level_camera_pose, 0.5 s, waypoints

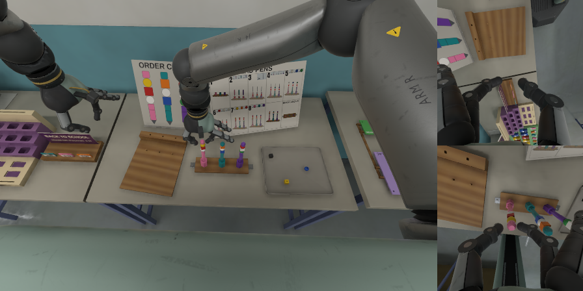R -59 564 360, 0 100 -1, 98 1 18, 24, tips 0 -21 145, 23 103 129, 0 20 146, -23 102 129. L -360 427 336, 1 100 0, -33 0 -94, 27, tips 0 23 144, 23 -100 131, 0 -22 146, -23 -102 129. Base. Head 2 59. Camera 761, 0 86 52, 100 0 0
R485641340500600499598501518024t500500500i500500500m500500500r500500500 L410607334501600500467500406027t500500500i500500500m500500500r500500500 B500500500 E500500

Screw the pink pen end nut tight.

R485641340499600499548501588025i500501500 Li500498498
